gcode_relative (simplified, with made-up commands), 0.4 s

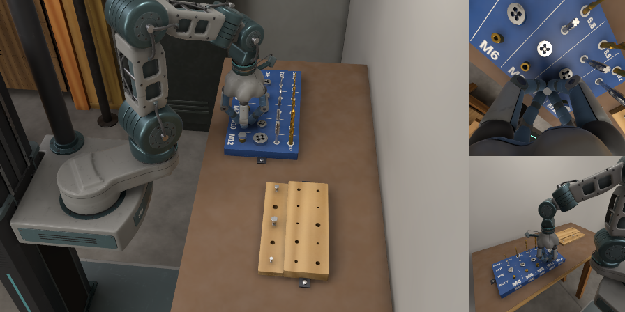R 396 267 46, 0 0 -100, 8 -100 0, 13, tips 0 -16 157, 16 0 158, 0 17 157, -15 0 157. Base. Camera 510 -789 980, -9 70 -71, 99 12 -2

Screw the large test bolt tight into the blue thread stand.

G91 G1 X0.4 Y-0.7 Z0.1 A0.0 B0.0 C0.0 S15.4
M100 (thumb) 0.0 -14.2 6.2
M100 (index) 21.7 0.0 11.0
M100 (middle) 0.0 20.9 10.8
M100 (ring) -21.4 0.0 11.8
